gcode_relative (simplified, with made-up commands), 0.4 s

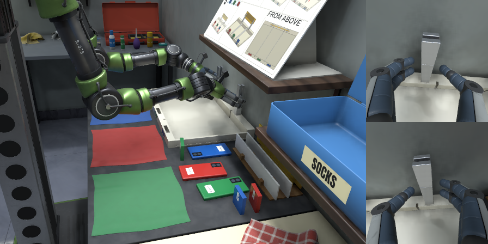R 714 -55 109, 88 -2 -47, -3 -100 -2, 50, tips 0 -34 145, 12 33 146, -12 33 146. L 724 174 109, 89 -3 -46, -4 -100 0, 50, tips 0 34 145, 12 -33 146, -12 -33 146. Base. Camera 137 -1103 625, 28 84 -47, 95 -30 3

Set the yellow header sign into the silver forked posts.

T1 G91 G1 X-48.8 Y-17.1 Z11.3 A0.0 B0.0 C0.0 S61.8
T1 M100 (thumb) 0.0 -4.5 0.0
T1 M100 (index) 0.0 4.2 0.0
T1 M100 (middle) 0.0 4.3 0.0
T2 G91 G1 X-47.5 Y-16.3 Z11.0 A0.0 B0.0 C0.0 S59.9
T2 M100 (thumb) 0.0 3.9 0.0
T2 M100 (index) 0.0 -2.8 0.0
T2 M100 (middle) 0.0 -2.8 0.0
